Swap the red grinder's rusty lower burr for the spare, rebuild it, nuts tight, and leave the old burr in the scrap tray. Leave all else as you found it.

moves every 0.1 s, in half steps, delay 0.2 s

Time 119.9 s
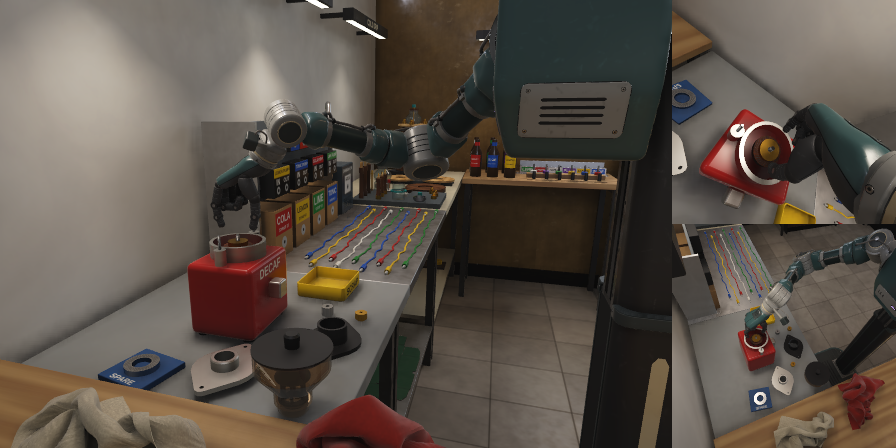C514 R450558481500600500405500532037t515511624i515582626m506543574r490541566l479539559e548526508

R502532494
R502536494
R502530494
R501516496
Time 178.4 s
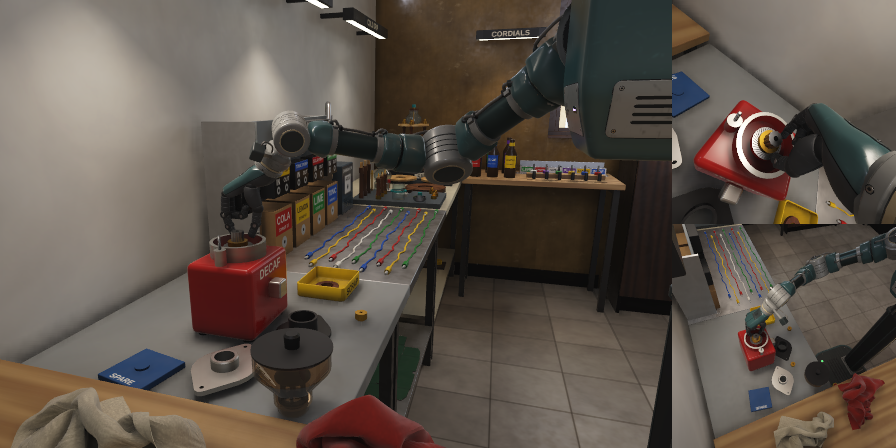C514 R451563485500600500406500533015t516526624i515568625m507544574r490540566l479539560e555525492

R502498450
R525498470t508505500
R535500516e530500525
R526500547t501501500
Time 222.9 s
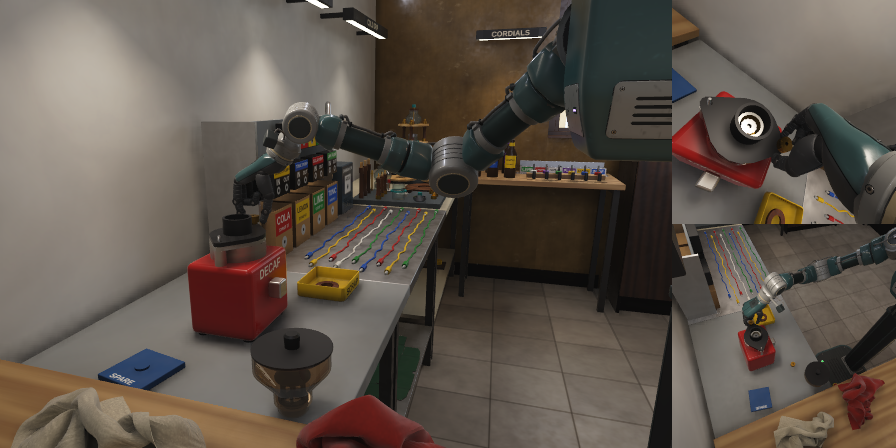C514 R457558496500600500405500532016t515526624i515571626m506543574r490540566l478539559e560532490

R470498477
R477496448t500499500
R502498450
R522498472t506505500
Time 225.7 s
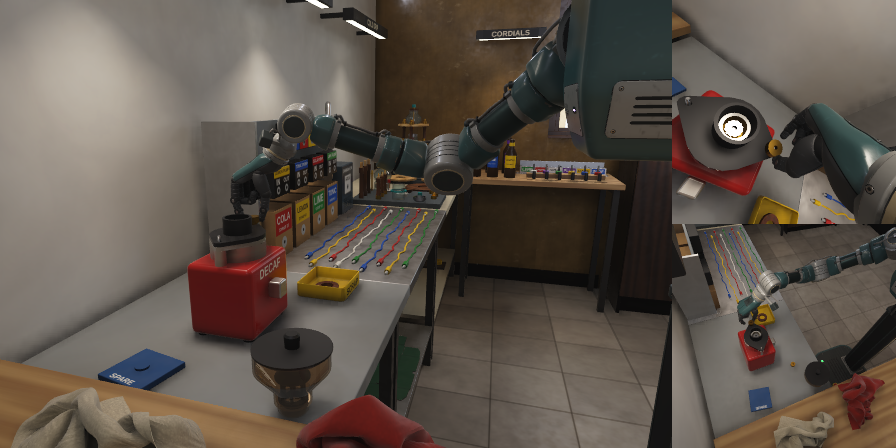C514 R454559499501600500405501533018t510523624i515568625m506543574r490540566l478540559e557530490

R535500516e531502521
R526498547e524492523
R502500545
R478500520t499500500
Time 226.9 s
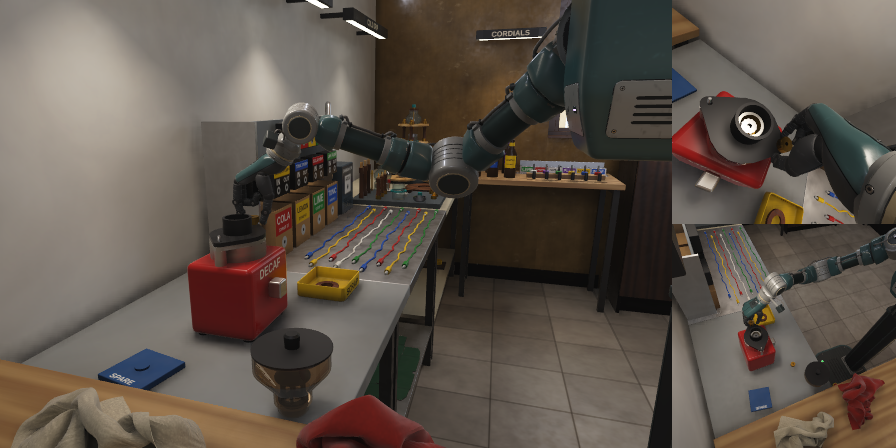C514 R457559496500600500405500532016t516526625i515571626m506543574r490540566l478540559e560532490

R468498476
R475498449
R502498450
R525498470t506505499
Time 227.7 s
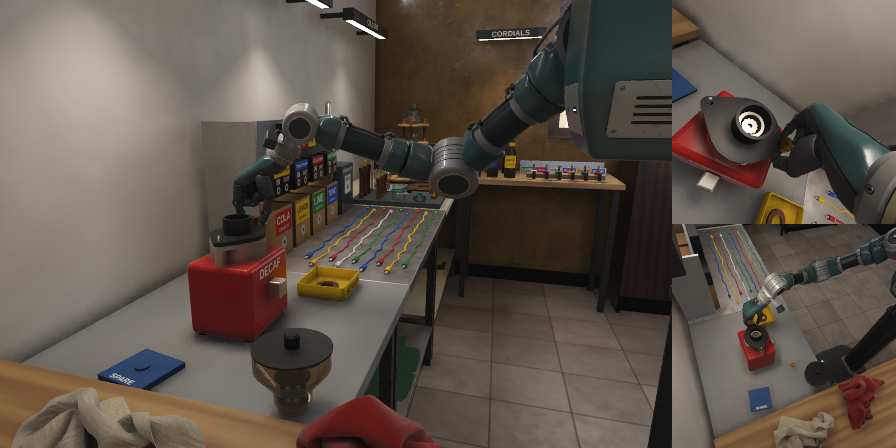C514 R458559497500600500405500532016t516526624i515571626m506543574r490540566l478540559e561531491

R470498477
R477498448
R502496450
R522498467t506505500
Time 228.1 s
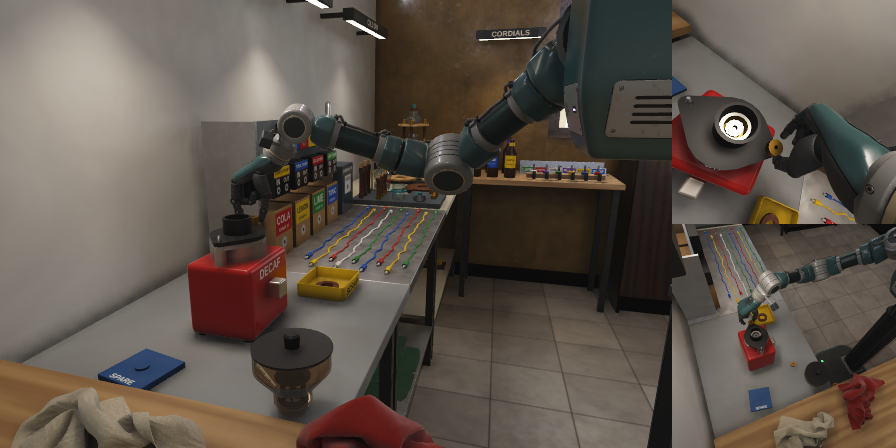C514 R454559499501600500405501533018t510523624i515568625m506543574r490540566l478540559e557530490

R523500489
Rt501501500
hold
hold
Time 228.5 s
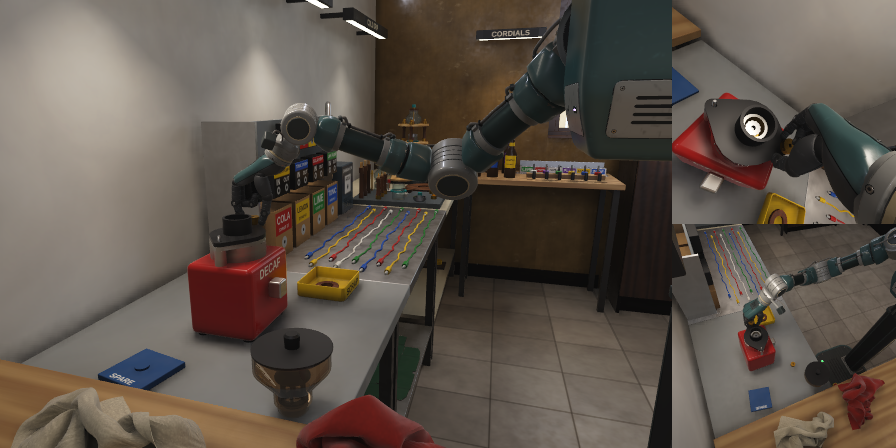C514 R457559493500600500405500532014t516526624i515568625m506543574r490540566l478540559e559532489

R511498525
R517498548
R503498547
R480500521
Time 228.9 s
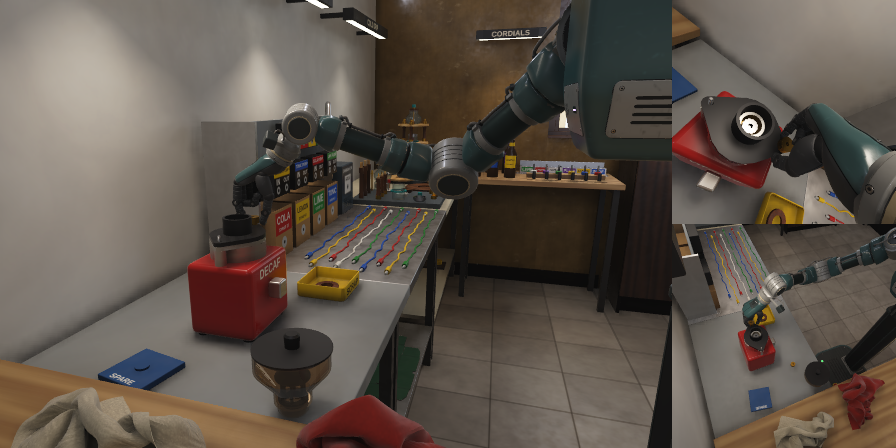C514 R457559496500600500405500532015t516526624i515570626m506543574r490540566l478540559e560532489

R469498479
R476498447
R502498450e500508494
R523498470
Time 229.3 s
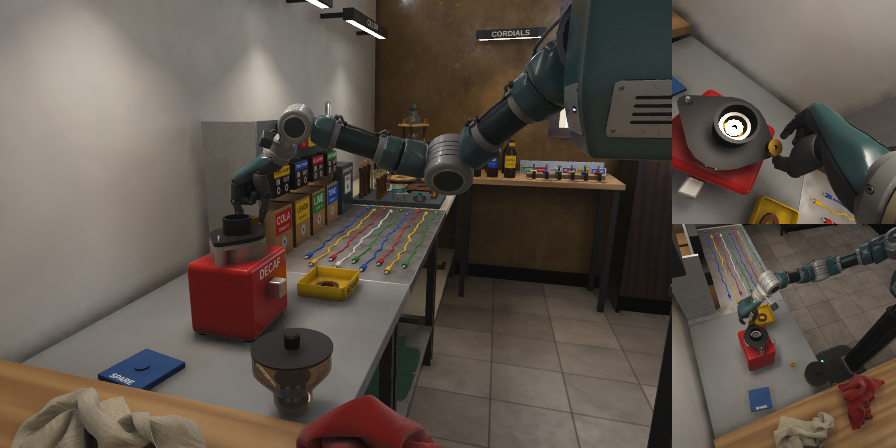C514 R454559499501600500405501533017t511523624i515568625m506543574r490540566l478540559e557530490

R533500515
R526498547
R502500545
R480500523
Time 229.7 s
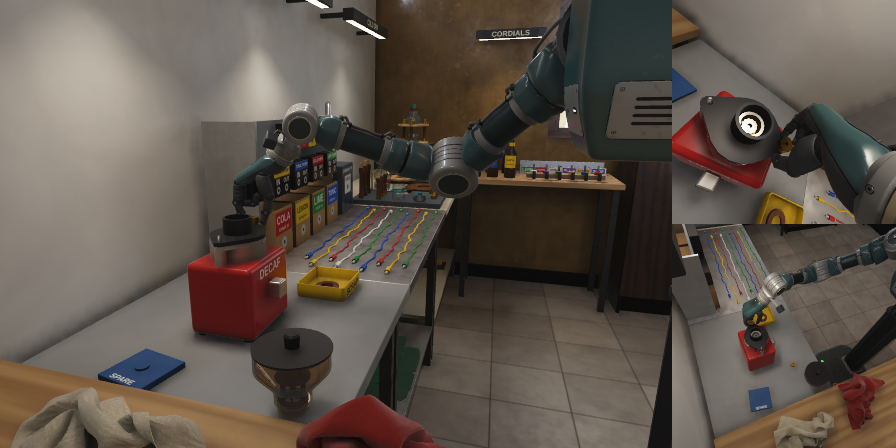C514 R457559496500600500405500532016t515526624i515571626m506543574r490540566l478540559e560532490

R468498476
R477496450
R502498450t502501500
R525498470t506505500
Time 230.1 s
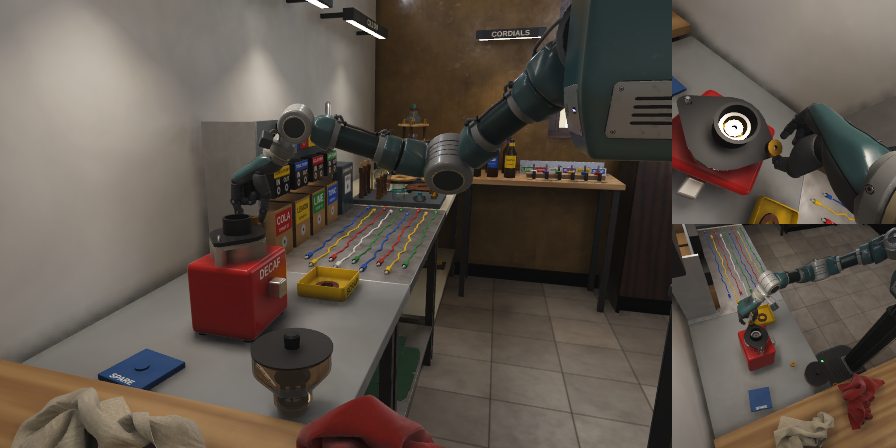C514 R454559499501600500405501533018t510523624i515568625m506543574r490540566l478540559e557530490

R533500513
R524498546t501501500
R501500547
R480500523t499500500
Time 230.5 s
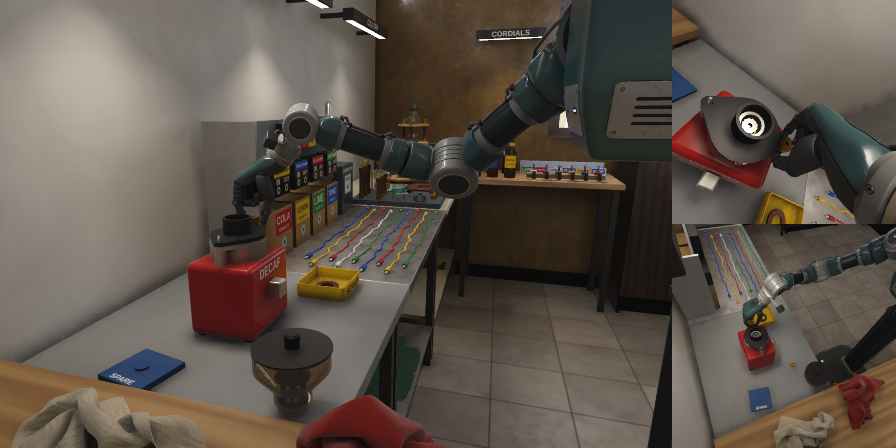C514 R458559497500600500405500532016t516526625i515571626m506543574r490540566l478540559e561532491

R470498477
R476496447
R502496450
R523498470t508504500
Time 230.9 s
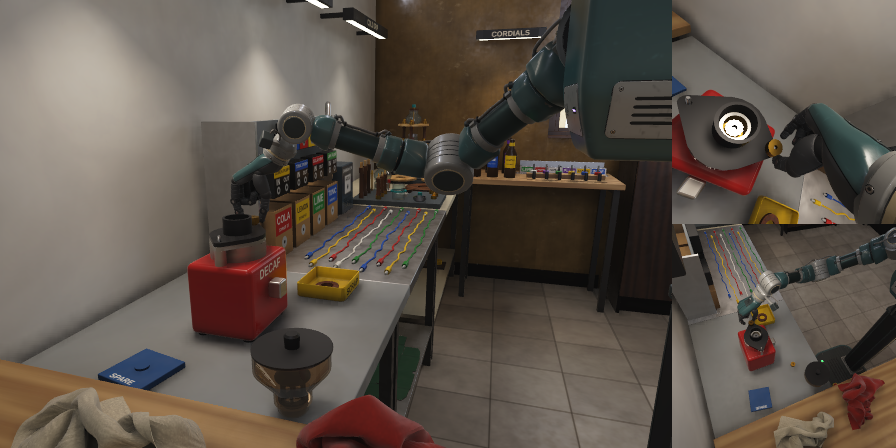C514 R454559498501600500405501533019t508522625i515568625m506543574r490540566l478540559e557530489

R533500513
R527498545t501501500
R508498539
R492500512
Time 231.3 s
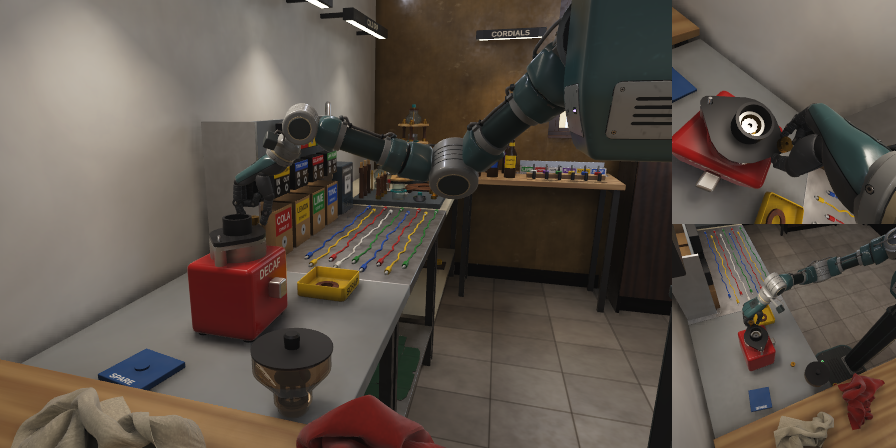C514 R458559497500600500405500532017t516526625i515571626m506543574r490540566l478540559e561532491

R484500484
R489502477500494500500
R497502484500458500500
R502500494502418501500
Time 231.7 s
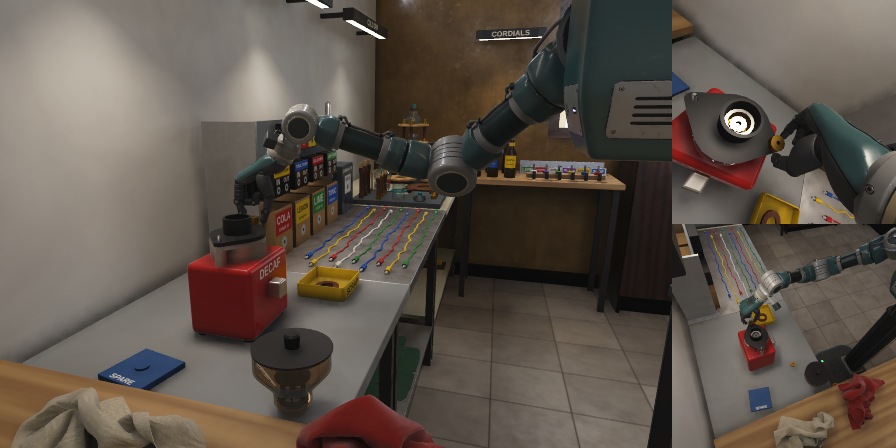C514 R456560498500600499405500531015t515526625i515568625m506543574r490540566l478540559e559531490

R502496501501398503500
R501496498499402502500
R500496494499436502500
R503496486
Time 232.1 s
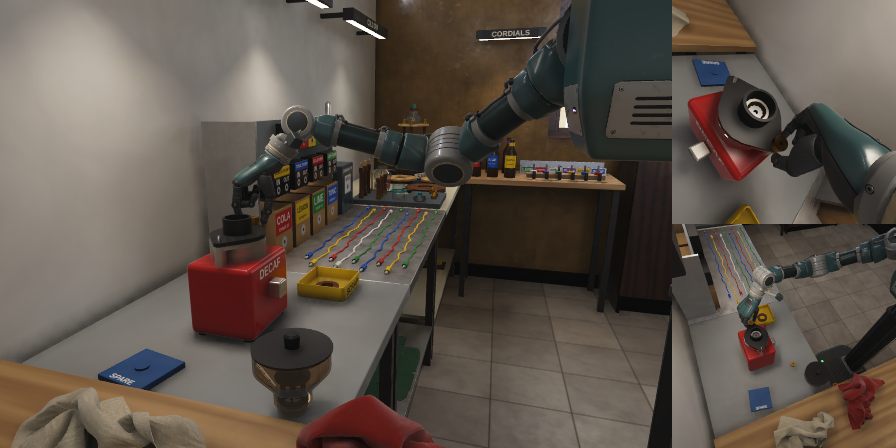C514 R456560498501600500403501476016t515526625i514570626m506543574r490540566l478540559e559527494

Ri501496500
hold
R504496482498496499500t499503500i501494499
Rt500506500i502490499
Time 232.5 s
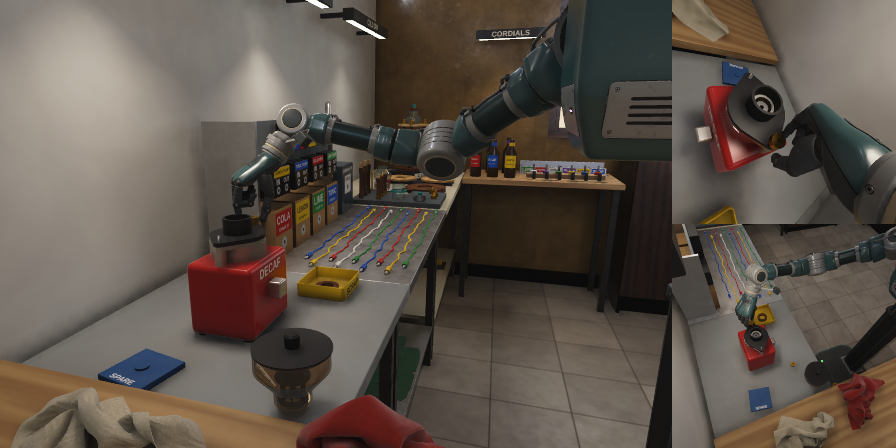C514 R456560499500600501409500459016t515526625i514570626m506543574r490540566l478540559e556523495

hold
Rt500505499i501491499
Rt500505500i502490499
Rt499500500i502489499
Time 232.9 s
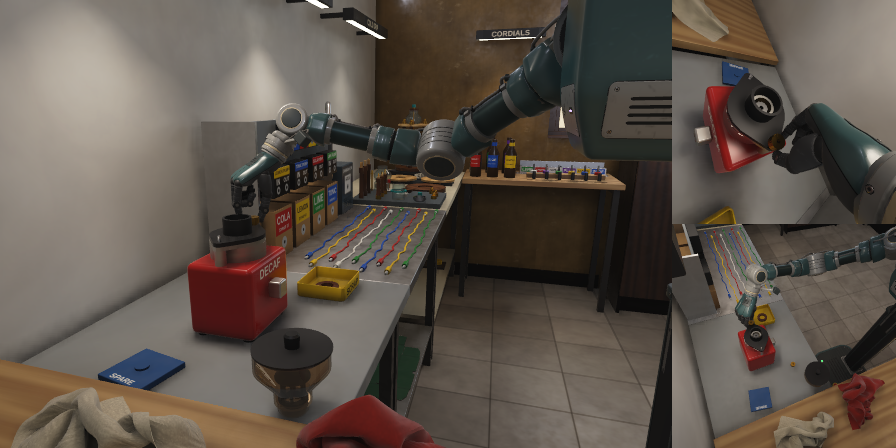C514 R455560499500600501409500459009t515531625i514568627m506543574r490540566l478540559e555523494

Rt500499500i502488499
Ri502486498
Ri502485498
Rt500502500
Rt501507498i503484496r500500499
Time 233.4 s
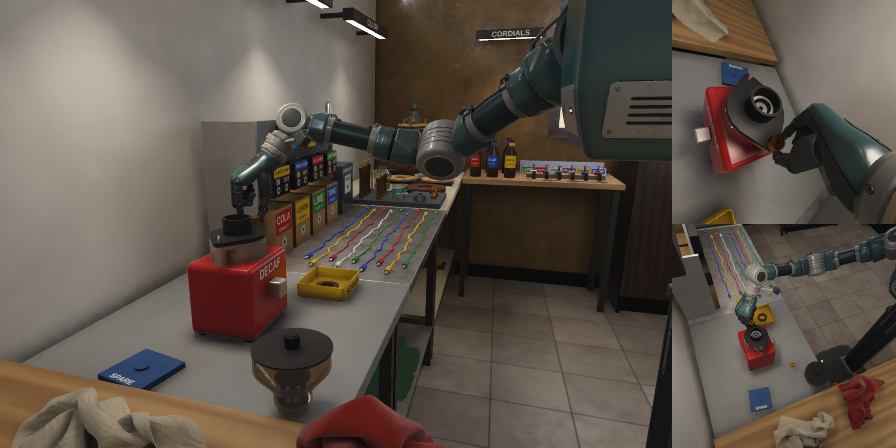C514 R455559499499600501409500459009t515531625i514565628m506543574r490540566l478540559e555523494

Rt502513496i504479493m500500497r500500497l501500498
Rt502518494i505473490
Rm500500497r500500497l501501497
Rt502516495m500500497r500500497
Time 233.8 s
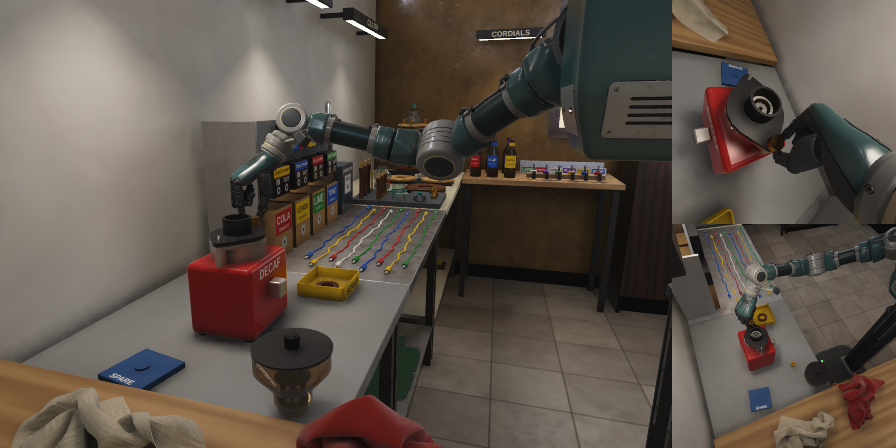C514 R455559499499600501409500459007t515532624i515564628m506543573r490540565l478540559e555523494

Rm500500497l500500498
Rm500500497r500500497l500500498
Ri504476491m500500497l500500498
hold
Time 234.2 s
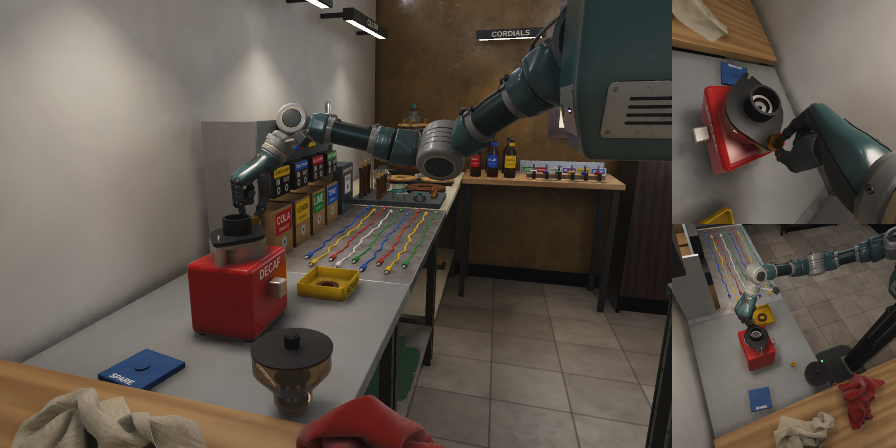C514 R455559500499600501409499459000t513537623i516561627m506544569r490540562l479540556e556523495

Rt503511496m500500497r500501497l500501498
R514500484499498497500
Ri492484493m500501497l500501498
R513498498
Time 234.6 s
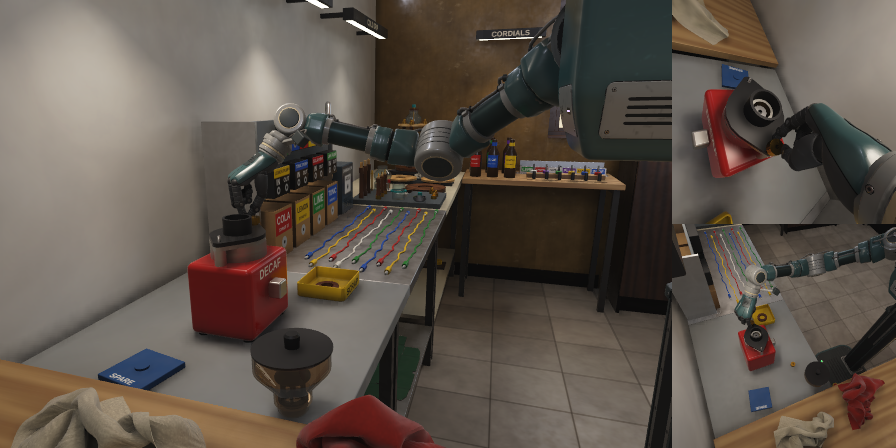C514 R454559497499600500409499458000t506549618i527552625m507544565r490541558l478541553e555523494

R510498501t510498502r500501499
R504498506t509493504i497490496m500500502r500500501l501499501
R499498510t509481506i497504499m500499506r500499506l501499504
R496496511t509474506i497515499m500500508r500499505l501498507
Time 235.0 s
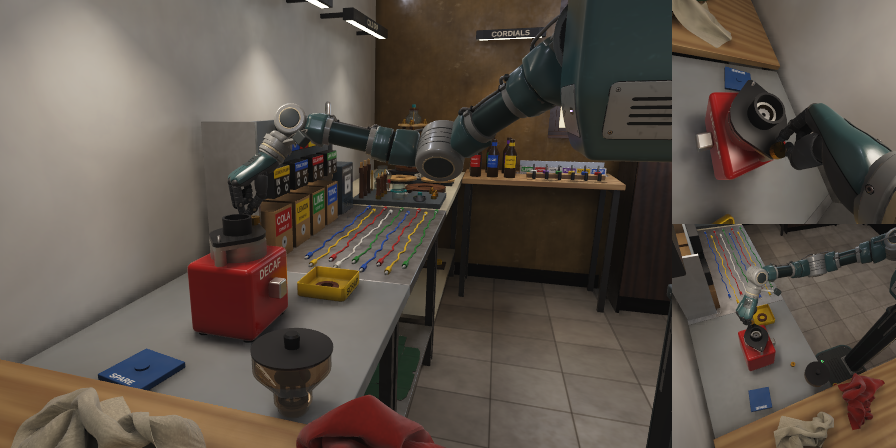C514 R454559496499600499410499457000t503550617i519555626m506545563r490541557l478542551e554523494

R499494508t508474505i498517499
R500490500t509478503i498515500m500501503r500500502l500500503
R499484496t505491501i499506500m500500502r500500502l500500502
R504482493t502499500r500500502
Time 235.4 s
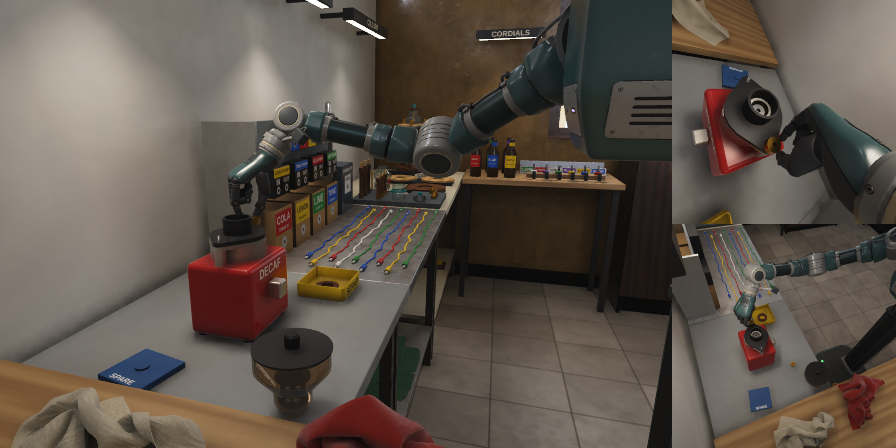C514 R454558500500600499409499458018t512524624i516569625m507545571r490540562l479539558e553521494

R511482493t499503500i500499500r500500502
R513484492m500499501r500500502
R514488490
R510492491m500499501
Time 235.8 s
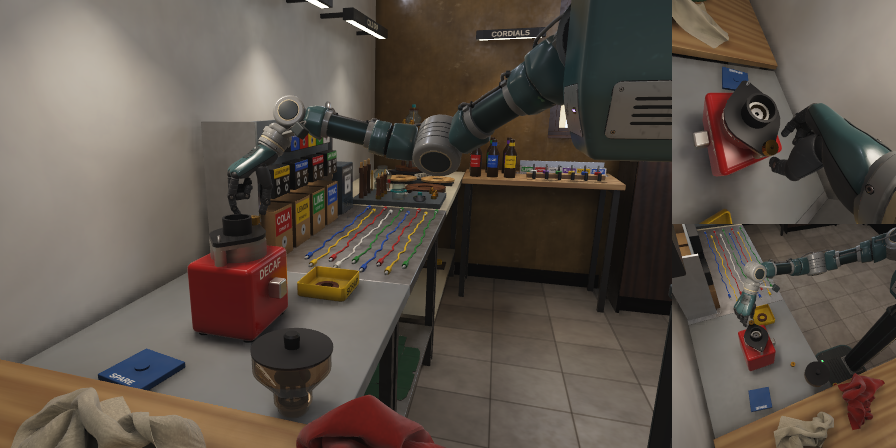C514 R454555498500600500409500458024t516520624i515573625m507544573r490540564l479539559e553521494

Rm500500501
hold
hold
hold
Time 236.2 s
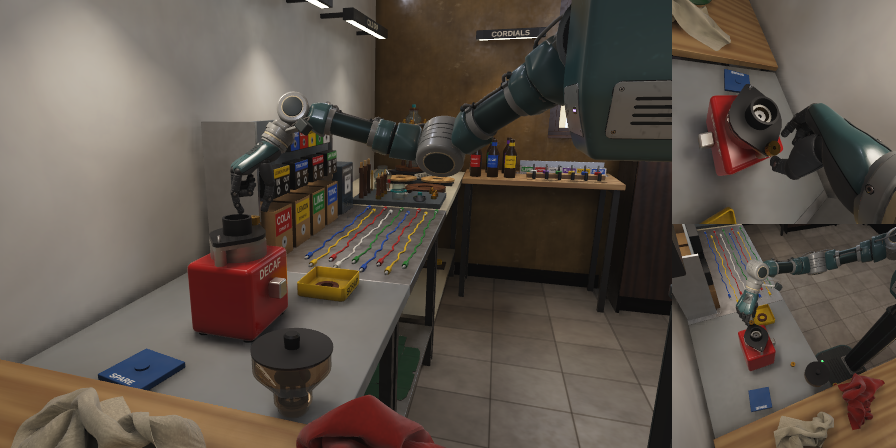C514 R456554497500600500409500458022t515521624i515572625m507544574r490540566l479539560e555521495

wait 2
R503512497t500505500i500496500
R506524496501502498500
R506528496t500505500i500496500
R503520497t500504500i500496500
R501510496t500504500i500496500
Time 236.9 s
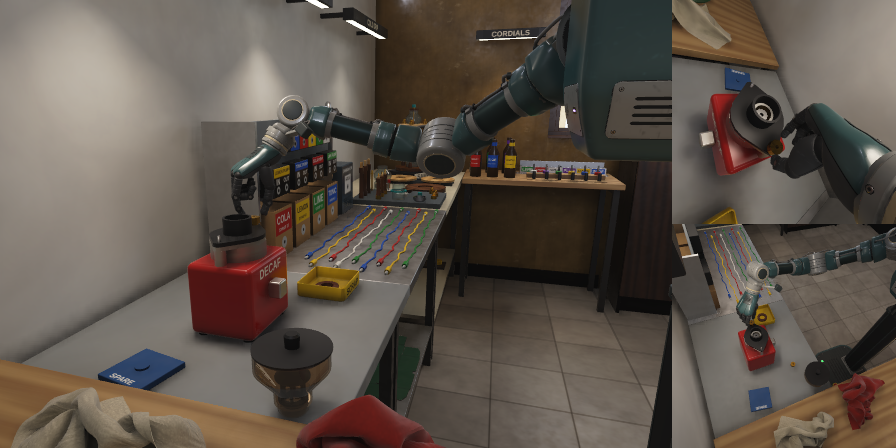C514 R456556497500600500409500458017t515524624i515569625m507544574r490540566l479539560e555522495

Rt500504500i500496500
Rt499504500i500495500
Rt500502499i500497499
Rt500509497i501491497m500500498r500500498l500500498
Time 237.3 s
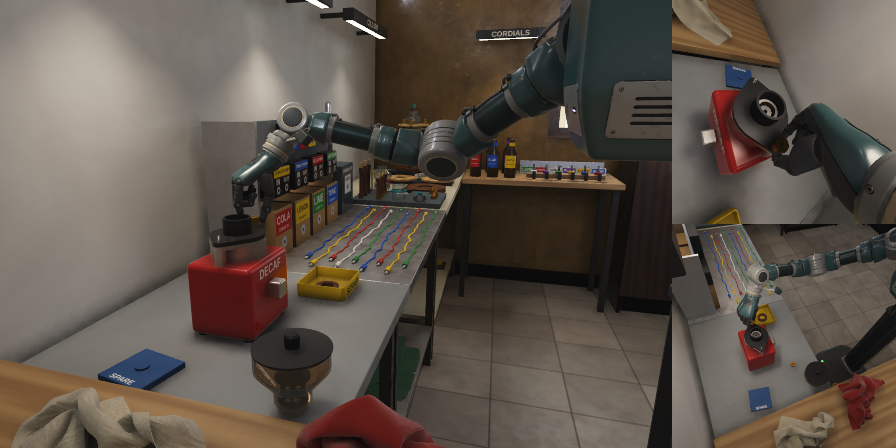C514 R456559497501600500409500459011t515529625i515565626m507544574r490540566l479539560e556523494

Rt501515495i502486495m500500497r500500497
Rt502517495i503484495m500500497l501500497
Rm500500497r500500497
Rm500500497r500500497l501501498
Rm500500497l500500498
Rm500500497r500500497l500500498
hold
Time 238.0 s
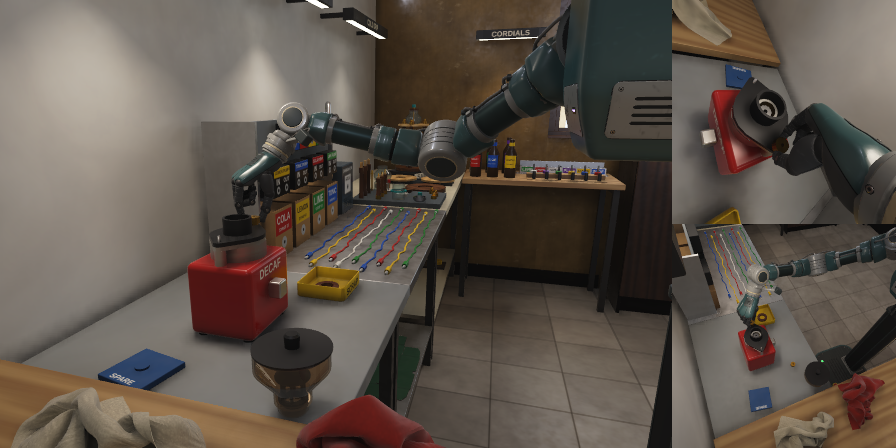C514 R456559497501600500409500459009t516530624i516564625m507544569r490540561l479540556e556523494

Rm500500497r500501497l500501498
hold
Rm500500497l500501498
hold
Rm500501498r499501499l500501498
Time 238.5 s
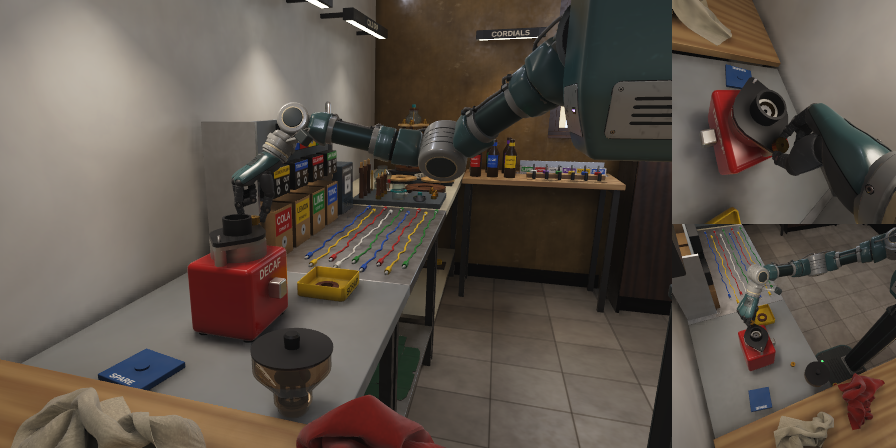C514 R456559497501600500409500459009t516530624i516564625m507544565r490541557l479541553e556523494

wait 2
R503498497500542500500r500502499
R503498497500582500500
R503498497500602500500
R501498498500608500500
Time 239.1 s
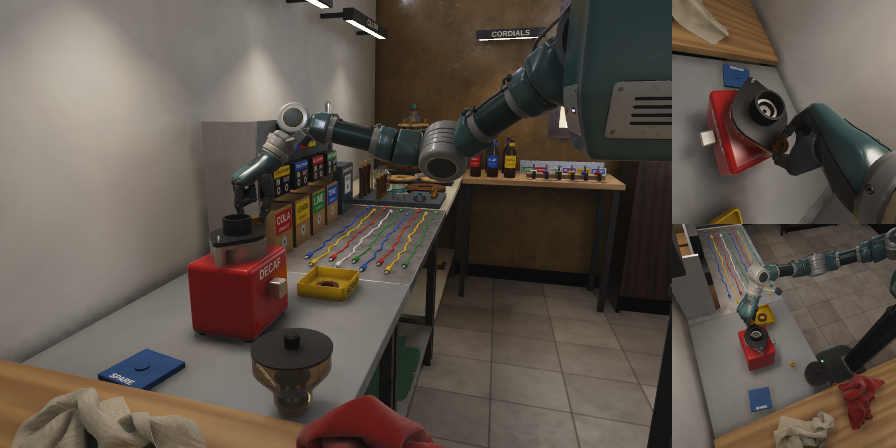C514 R456559497501600500403501477009t515530624i516564625m507545563r490543556l478542551e559526494

R501498498500610500500
R501498496503610499500
R501498498501610498500
R501498498501606498500t505515496
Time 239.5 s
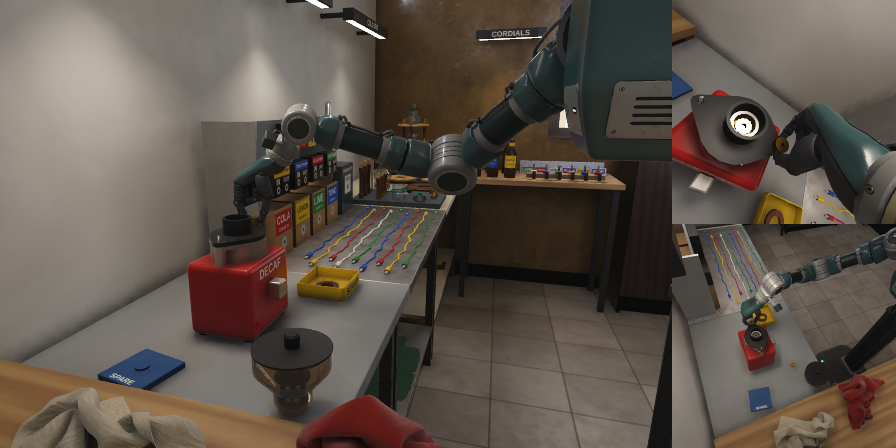C514 R456559497500600499414501551009t514531624i516564625m507545563r490543556l478542551e556532487

R501498496503570499500
R501498496503528499500
hold
hold
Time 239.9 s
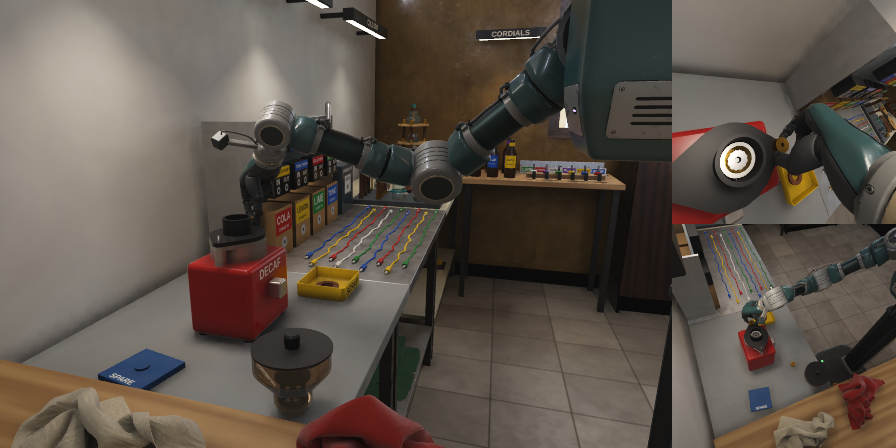C514 R456559497500600500458500591009t514531624i516564625m507545563r490543556l478542551e548532478

Rt503513496i501488496
Rt501505499i500495499
Rt500499500i500501500
R501498498500502500500
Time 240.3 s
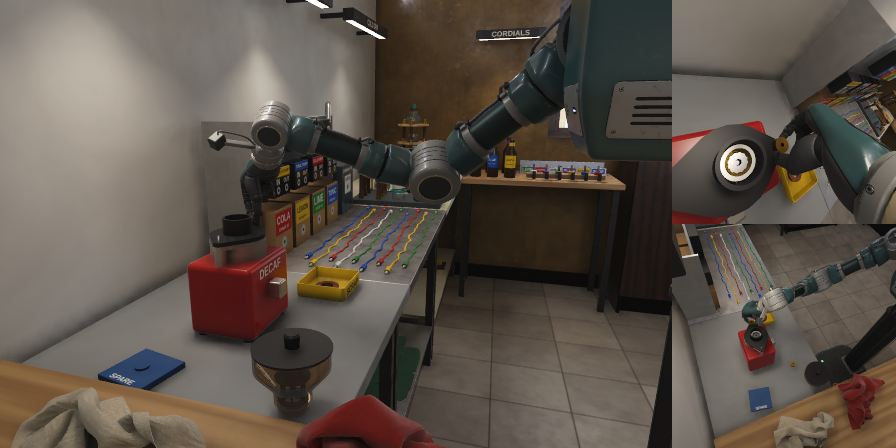C514 R456559497500600500458500591009t515530624i516564625m507545563r490543556l478542551e547532478

Rt500498500i500501500
Ri500501500
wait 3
Ri500499500
R503498499500494500500
R503498499500460500500
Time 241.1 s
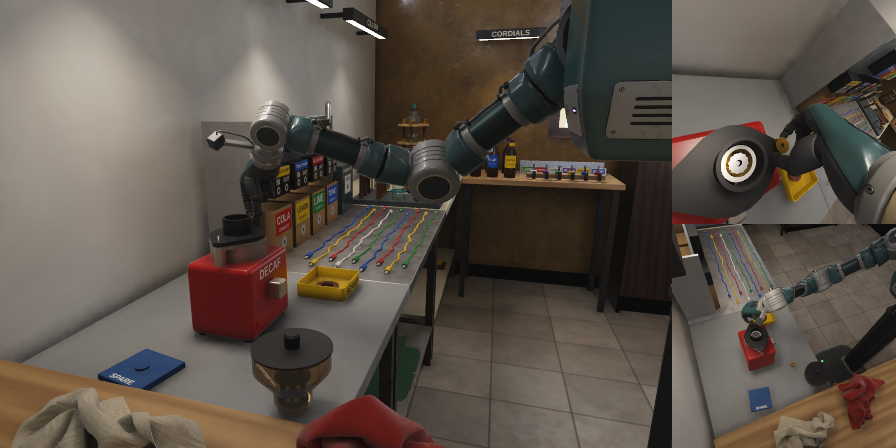C514 R456559497500600500459500591013t514528624i516567625m507545563r490543556l478542551e547532478

R503498499500422500500
R504498499502400501500
R503496499501394503500e552484560
R501498496499394502500
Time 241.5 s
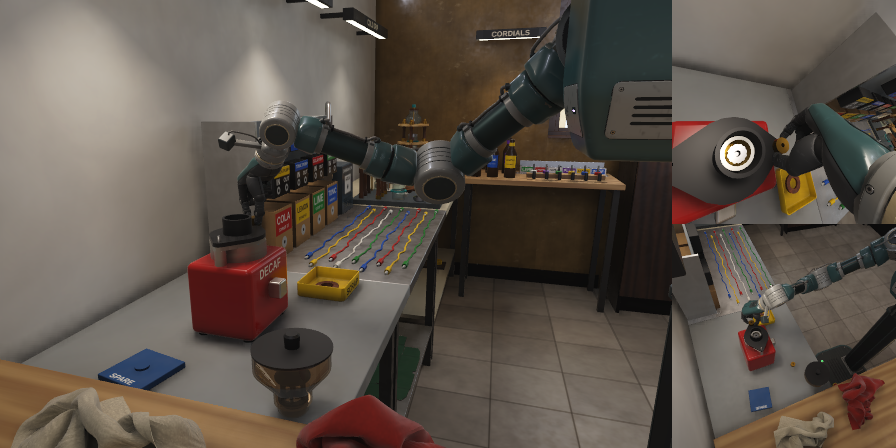C514 R456559497501600500435501576013t515528624i516566625m507545563r490543556l478542551e552533482

R501496498499398502500
R501496498499432504500i501499500
R501496498499472504500i501498499
hold
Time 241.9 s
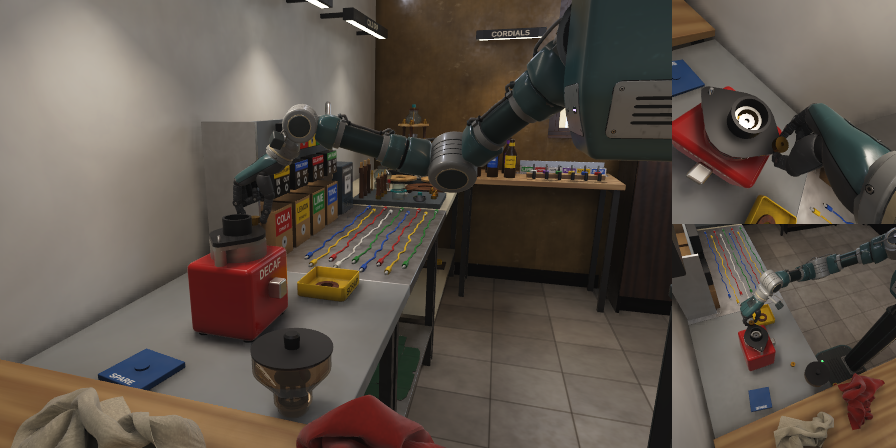C514 R457559497501600501401501512014t515527624i516567626m507545563r490543556l478542551e560528493

hold
R501498496500500500500t500502500i499501500m499499512r500497510l501497508
Rt500505500i499502500l501497509
Rt500503500
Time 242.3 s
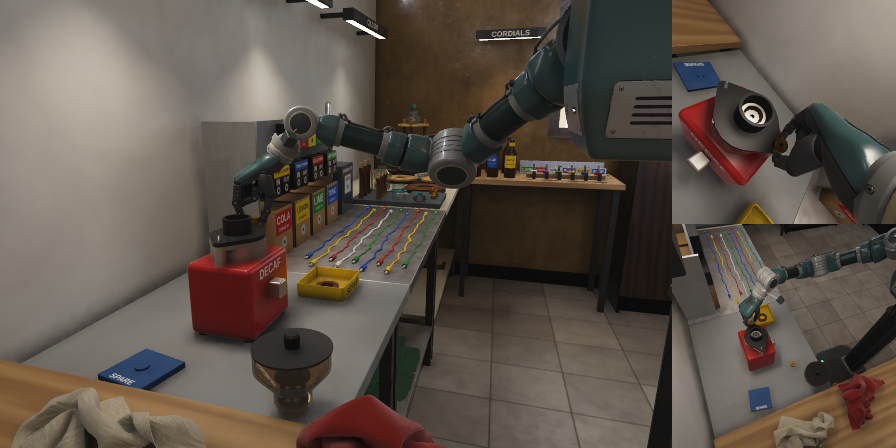C514 R456559497500600500400500499013t515527624i516566625m507545563r490543556l478542551e560527494

Rt501506498i500495499m500500502l500500502
R501498498t502512496i501488497m500500497r500500498l500501498
Rt502517495i502484496r500500497l501500497
Rm500500497r500500497l501500497
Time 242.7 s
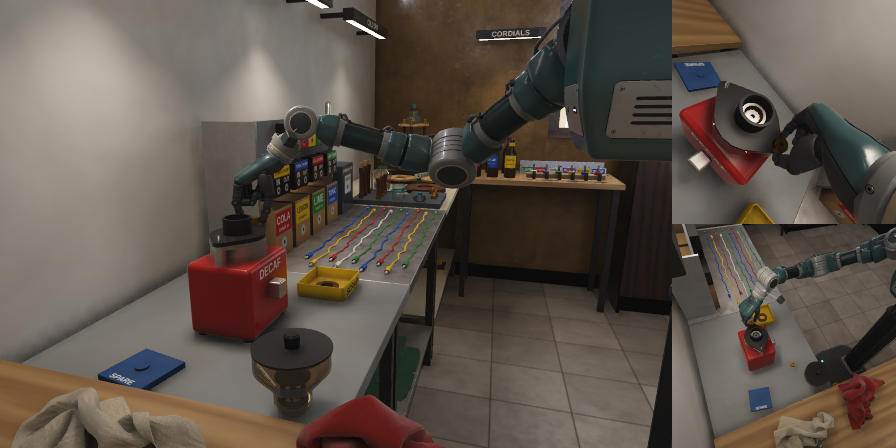C514 R457559497500600500400500499011t515529624i516567625m506543574r490540566l479539559e560527494

Rm500500497r500500497l501501498
Rm500500497r500500497l500500498
Rm500500497l500500498
Rm500500497r500500497l500500498
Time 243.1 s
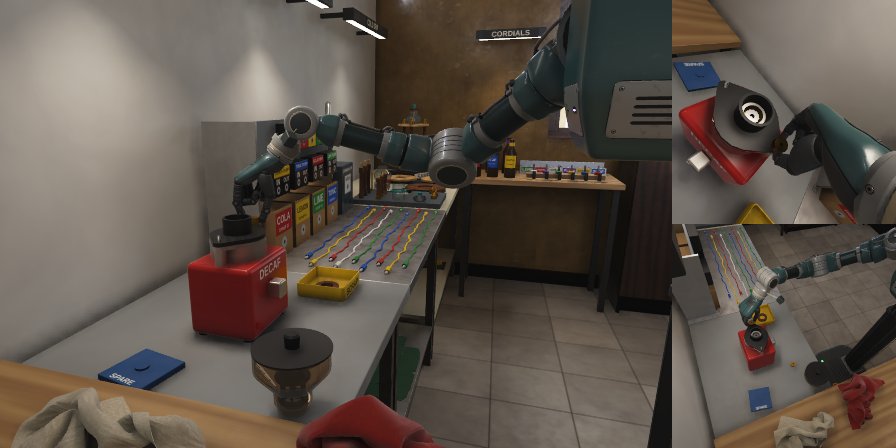C514 R456559497500600500400500499009t515530624i516565625m506544569r490540562l479540556e560527494

R501498496500504500500
R501498496500534500500m500500497r500501497l500501498
R501498496501570498500
R501498496501592498500
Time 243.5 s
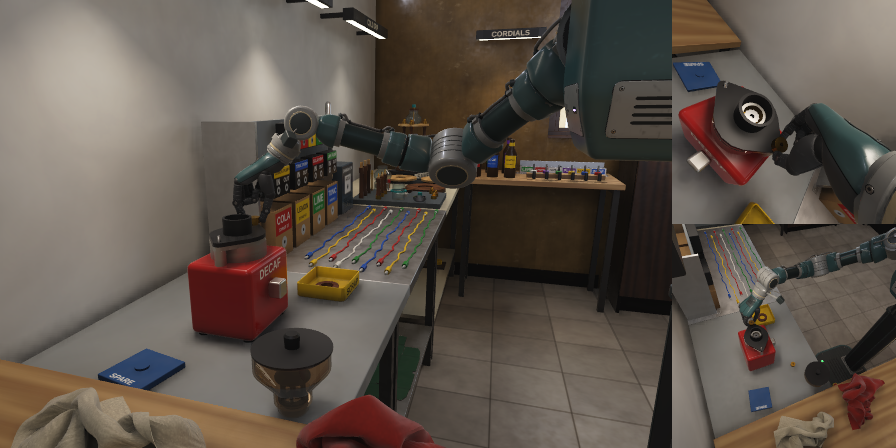C514 R456559497500600500400500501009t515530624i516565625m506544566r490540559l479540553e560528494

R501500498500596500500t504516495m500501498r500501499l500501499
R501500498500596500500
R501498498501594498500
R501498498501564498500t506516495r499501499
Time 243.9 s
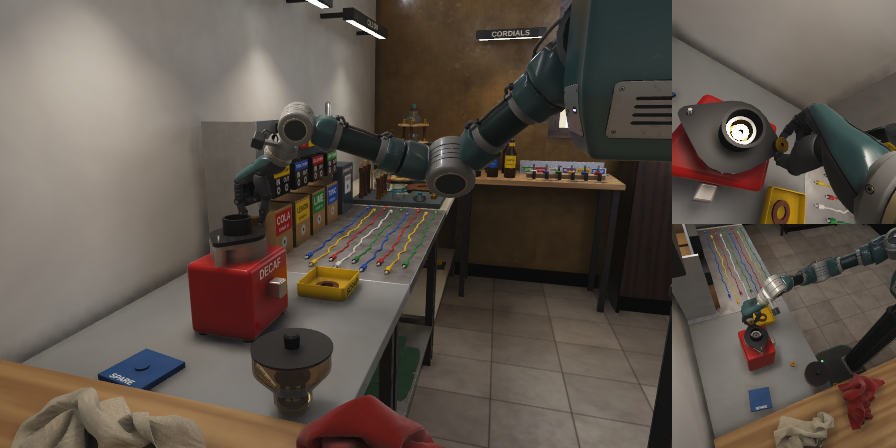C514 R456559497500600500417500555009t512530624i516565625m506544564r490541557l478541552e557532488

hold
R503498499
hold
R501498498500504500500t508516495
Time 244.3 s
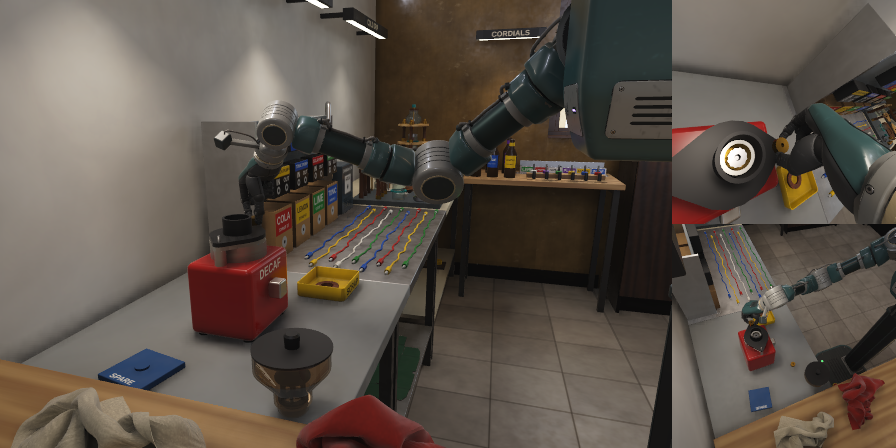C514 R456559497500600500449500586009t511531624i516564625m506545563r490542556l478541551e550533480

R501498498500526500500
R501498498501548498500
R501498496501540498500
hold
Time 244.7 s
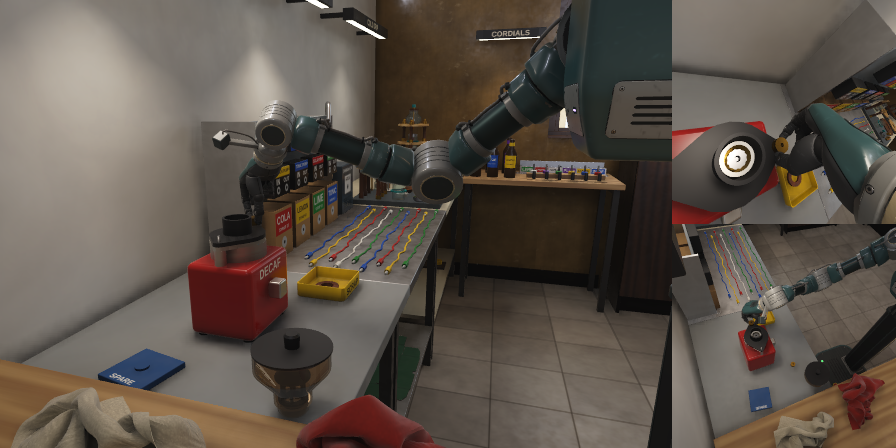C514 R456559497500600499460500591009t512531624i516564625m506545563r490542556l478541551e546532477

hold
Rt509516495
hold
R501498498500494500500t505509498i500493498
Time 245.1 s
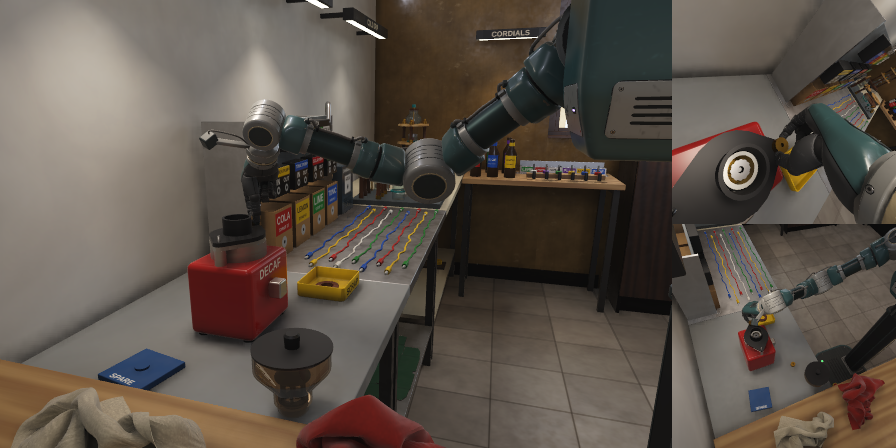C514 R456559497500600500471500596008t512531624i516564625m506545563r490542556l478541551e544531475

R501498498500482500500t500501500i500499500
R501496498502472501500t499499500i500501500
R501494498502468501500t499499500i500502500e523500527
R503486499500472500500t500499500i500502500
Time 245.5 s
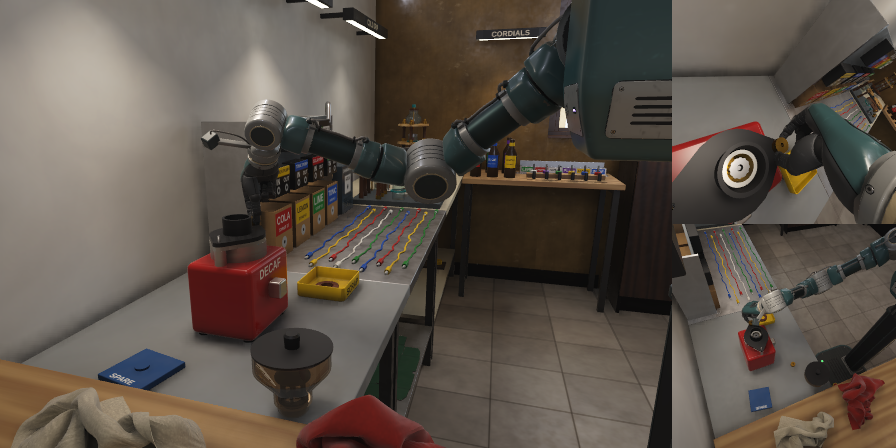C514 R456559497500600500466500594010t512530624i516565625m506545563r490542556l478541551e545532476

R503470499500484500500t500498500i500502500
R503454491499488502500t501490499i500508500m500499504r500498502l500499502
R508450477500480500500t502488500i499510501m500500506r500498506l500499503
R515456463500470500500i499508500m500500506
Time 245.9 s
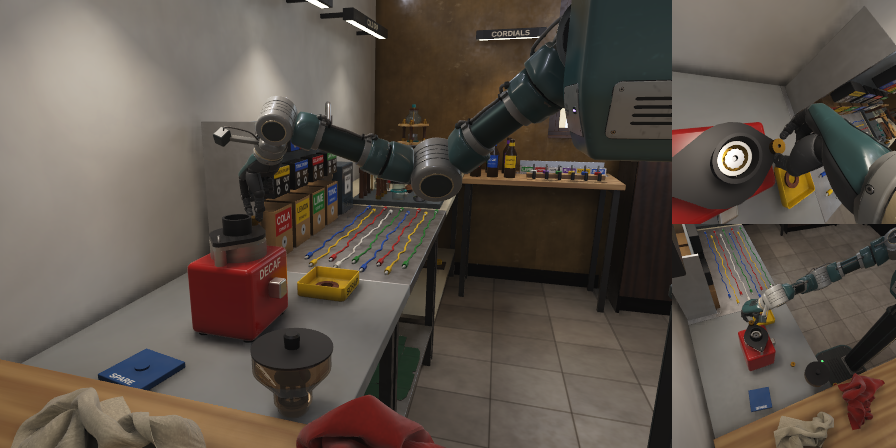C514 R456556497500600500449500586013t512528624i516567625m506545563r490542556l478541551e549531481

R522468448500466500500t502496500i499504500m500500506l501499505
R526482435500464500500m500499505r500500502
R529492425500462500500m500499504r500500502l501499504
R529500421500462500500r500500502
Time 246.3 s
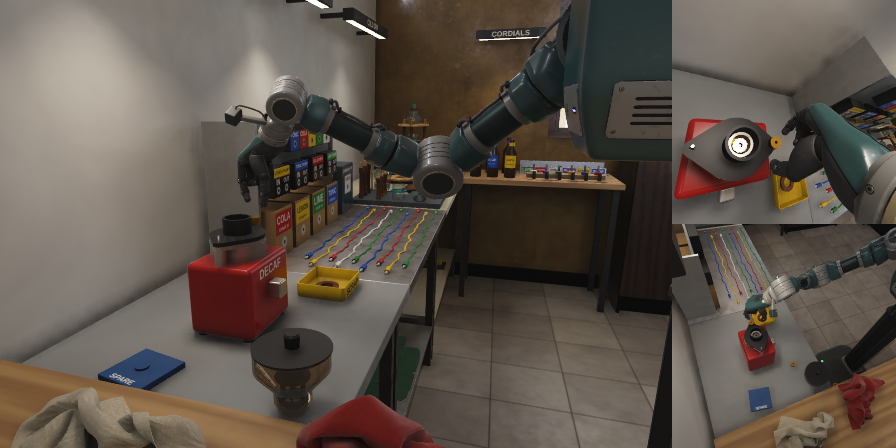C514 R459547488500600500431500572029t514516624i515577625m506544571r490540562l478540556e552532484

R530504417500462500500m500500501r500500502l500500502
R533510414500462500500r500500502
R534516412498462499500e524518498
R534526412498462499500e524518498
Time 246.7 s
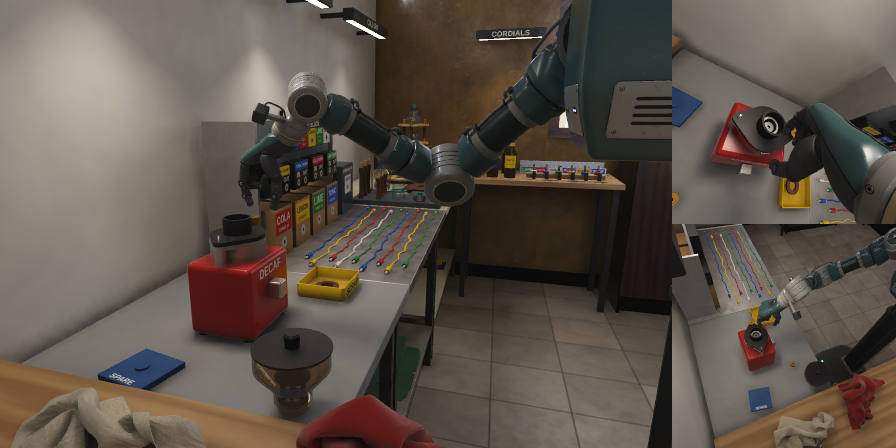C514 R465547472500600501414500551029t515516624i515577625m506543574r490540565l479539559e557536483

R531538415500464500500e527522494
R531556420500464500500
R527570427500464500500
R523584438500468500500
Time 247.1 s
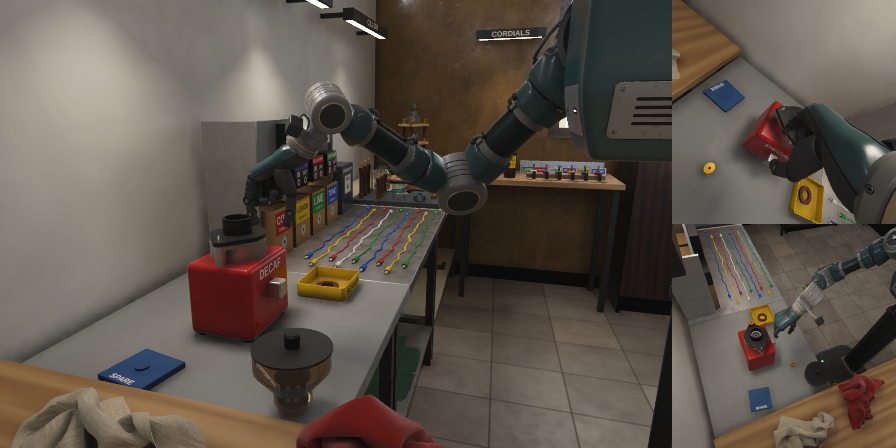C514 R472554454500600500403500526029t515516624i515577625m506543574r490540566l478539560e563541482

R519594449500472500500
R515600461500476500500
R512604472500480500500
R506604481500484500500
